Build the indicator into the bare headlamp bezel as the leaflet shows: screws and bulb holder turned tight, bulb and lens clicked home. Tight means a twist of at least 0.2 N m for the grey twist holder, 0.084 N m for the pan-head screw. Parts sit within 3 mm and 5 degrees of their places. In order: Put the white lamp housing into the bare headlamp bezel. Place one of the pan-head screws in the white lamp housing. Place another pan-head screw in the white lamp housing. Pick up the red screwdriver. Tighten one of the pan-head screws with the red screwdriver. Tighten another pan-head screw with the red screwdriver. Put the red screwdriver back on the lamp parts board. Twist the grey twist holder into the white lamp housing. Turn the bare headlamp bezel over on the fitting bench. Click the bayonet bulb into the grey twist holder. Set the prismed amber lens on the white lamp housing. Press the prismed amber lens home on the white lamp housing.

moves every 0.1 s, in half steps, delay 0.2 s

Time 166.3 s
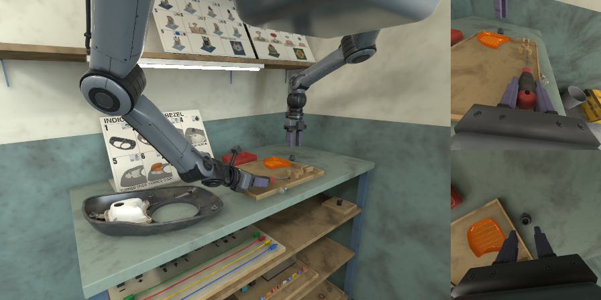C516 R582568525500600500594500535035e615465470 L532579445577535553557499418032e448495370

L500508500
L500502500500500500510
L500500500500500500508
hold
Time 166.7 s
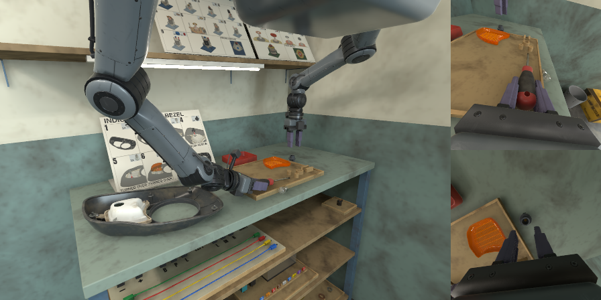C516 R582568525500600500594500535035e615465469 L531581445577535553557499418032e449496370

hold
hold
hold
hold
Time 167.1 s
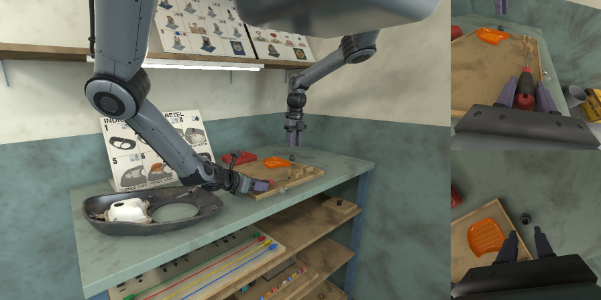C516 R581568525500600500594500535035e615465469 L531581445577536553557499418040e449496370

hold
R498512502507500503500
R498526502513500505500
R500536502518500507500
R499540504520500506500
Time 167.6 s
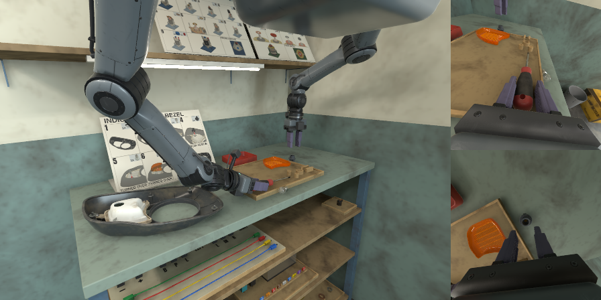C516 R581570526498600503594500535035e617466468 L531581445577536553557499418040e449496370

R499534504515500505500
R498526502509500504500
R499522504505500503500
R499520504
